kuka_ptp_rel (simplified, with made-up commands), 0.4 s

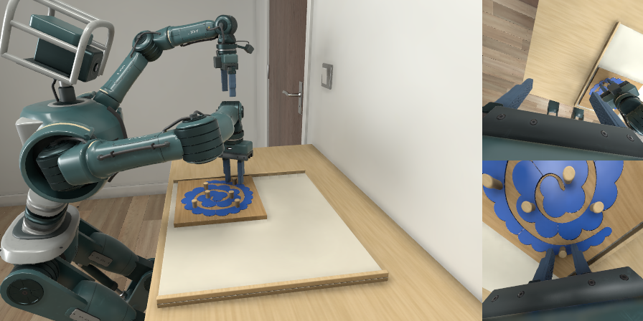R joints 103 25 -98 95 -79 87 18, 461 -70 41, 1 -1 -100, -78 63 -1, 32. L joints 141 17 -127 64 -41 99 -146, 503 154 274, 0 0 -100, 0 -100 0, 110. Torso joints 262. Base. Camera 255 -982 460, 23 91 -36, 97 -25 -3

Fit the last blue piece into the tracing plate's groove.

R: PTP_REL {A1 4.23, A2 1.12, A3 3.12, A4 -0.95, A5 4.05, A6 5.07, A7 -1.36}
